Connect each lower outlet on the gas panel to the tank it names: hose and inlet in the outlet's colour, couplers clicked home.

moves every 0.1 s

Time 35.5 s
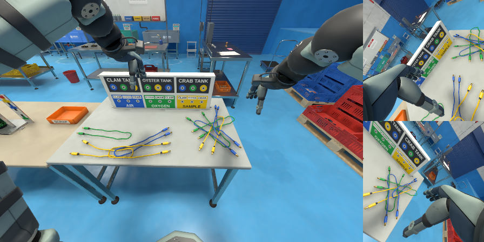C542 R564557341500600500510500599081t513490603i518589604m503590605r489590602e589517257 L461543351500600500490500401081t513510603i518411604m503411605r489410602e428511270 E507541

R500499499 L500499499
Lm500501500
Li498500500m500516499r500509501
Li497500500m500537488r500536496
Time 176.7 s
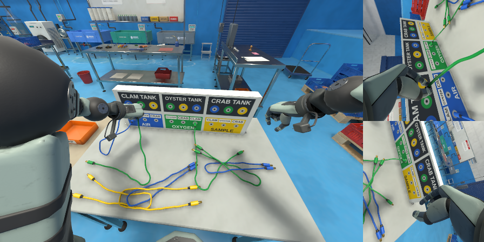C542 R580571327520598507467500594010t513523605i513556605m505537563r492534555e610529243 L452587354479580556410506457000t510471605i514455606m506462552r491464547e463511272 E507541

L547522513501517500500
L548526513501517500500
L548527512501516500500e499517525
L547527512501516499500e497519525
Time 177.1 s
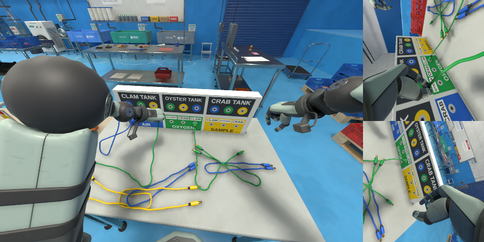C542 R580571327520598507467500594010t513523605i513556605m505537563r492534555e610529243 L473598360494580560402507481000t510471605i514455606m506462552r491464547e464517281 E507541

L545526512501516499500t503486495i502515494
L540528511501516499500t503487496i502513495
L535529509501515499500
L526528507500512499500
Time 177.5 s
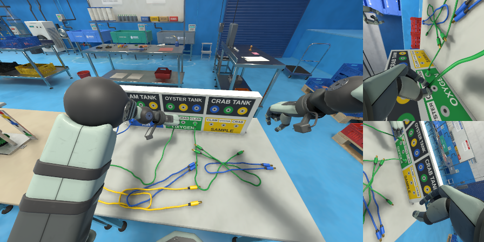C542 R580571327520598507467500594010t513523605i513556605m505537563r492534555e610529243 L492610366509579561400508504000t510471605i514455606m506462552r491464547e465528292 E507541

L518527504500510500500
L509524502501507500500
L503519500501505499500
L499512499
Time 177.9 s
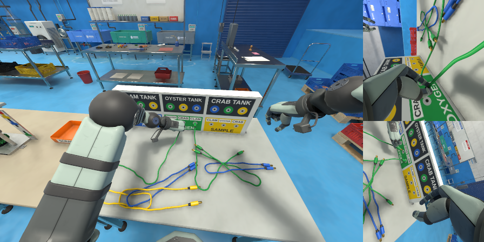C542 R580571326520598507467500594010t513523605i513556605m505537563r492534555e610529242 L498620367516579560402509515000t510471605i514455606m506462552r491464547e464537299 E507541

L498507499500501500500
hold
hold
hold
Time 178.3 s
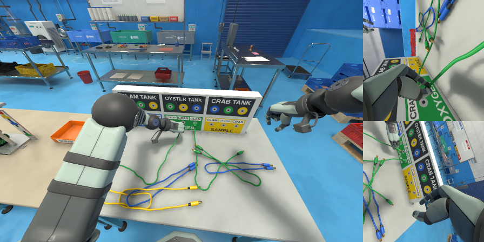C542 R580571326520598507467500594010t513523605i513556605m505537563r492534555e610529243 L497622367517579560402508516000t510471605i514455606m506462552r491464547e464539300 E507541

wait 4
L498500501
L498500504
L498500507
L499500508
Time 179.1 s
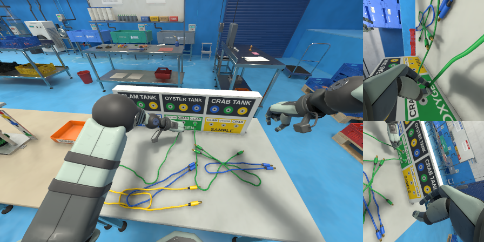C542 R580571326520598507467500594010t513523605i513556605m505537563r492534555e610529243 L497623369516579560402508516000t510471605i514455606m506462552r491464547e463540301 E507541

L499500508
L500500506
L500499505
L501498504500499500500
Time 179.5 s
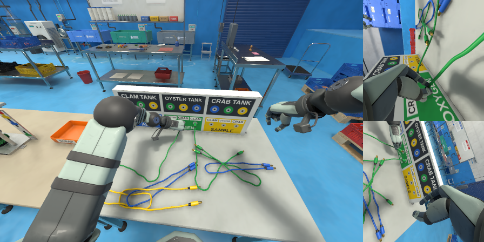C542 R580571326520598507467500594010t513523605i513556605m505537563r492534555e610529243 L497623372516579559402508516000t510471605i514455606m506462552r491464547e462542302 E507541

L502497503500498500500
L504497501500497500500
L505496501500495500500t503486496i503514495
L506495501500495500500t503483494i503516493
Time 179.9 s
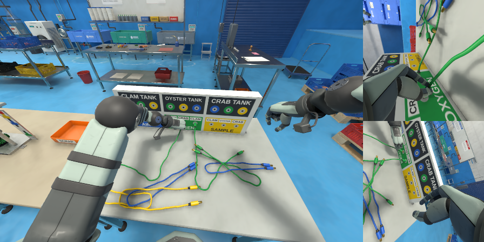C542 R580570327520598507467500594010t513523605i513556605m505537563r492534555e610529243 L499622373514579559401508511000t511471605i515455606m506462552r491464547e464541301 E507541

L505495501501496500500t503481493i503519492
L504496500501497500500t502479492i501521490
Lt502476491i503523489
Lt503474489i505525487
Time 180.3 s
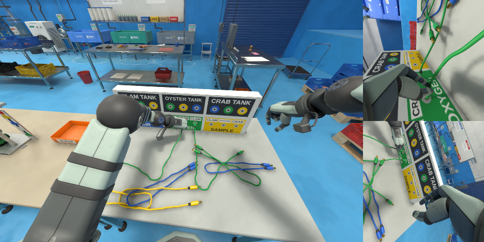C542 R580570327520598507467500594010t513523605i513556605m505537563r492534555e610529243 L500621373511579560401508507000t512471605i514456606m506462552r491464547e466539300 E507541

hold
hold
L500499502503500499500t504469485i506530483
L500499503505500499500t504467483i506531481
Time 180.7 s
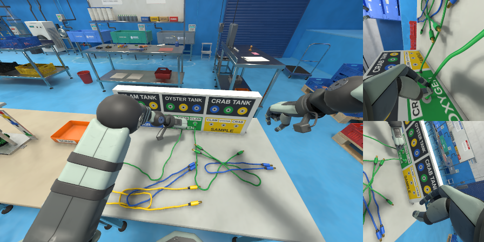C542 R580571327520598507467500594010t513523605i513556605m505537563r492534555e610529243 L501621373511578561401508507000t513471605i514456606m506462552r491464547e466539300 E507541

L501500504506500499500
L501500504507500499500
L501500505506499500500
L500499507505499500500
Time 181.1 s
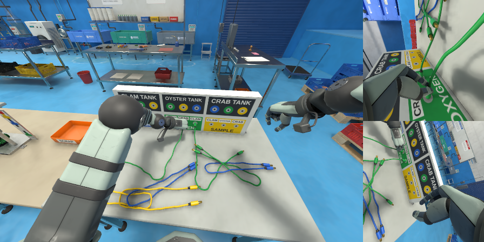C542 R580570327520598507467500594010t513523605i513556605m505537563r492534555e610529243 L501621375511573567401509507000t513471605i514456606m506462552r491464547e467540300 E507541

L500498510
L499498513
L498498515
L498499516502500500500
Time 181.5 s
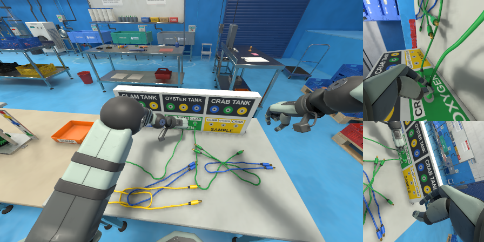C541 R580570327520598507467500594010t513523605i513556605m505537563r492534555e610529245 L502621377512573568401509508000t516471605i515456606m506462552r491464547e467541302 E507541

L498499516
hold
hold
L497500514t501463480i507534477
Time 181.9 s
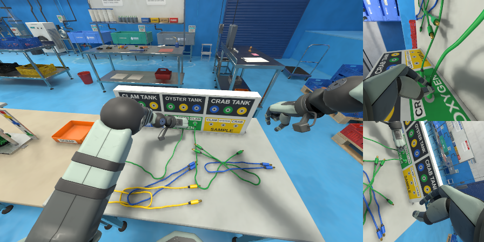C541 R580570327520598507467500594010t513523605i513556605m505537563r492534555e610529245 L502621377512573567401509508000t517471605i515457606m506462552r491464547e467541303 E507541

L496500512504499500500t501461477i507536474
L496500510t502460477i508537474
L495500509504499500500
L495500509504499500500
